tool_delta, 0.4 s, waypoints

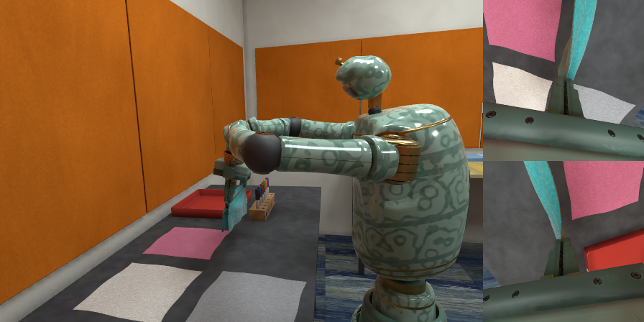R -6 288 1173, -19 98 6, -95 -20 25, 2. L -55 289 989, -19 98 6, 94 20 -28, 2. Base. Camera 493, -1 17 99, 100 5 0

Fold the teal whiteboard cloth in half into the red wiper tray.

R498555507492500500499 L501447507508499499498 B500500500
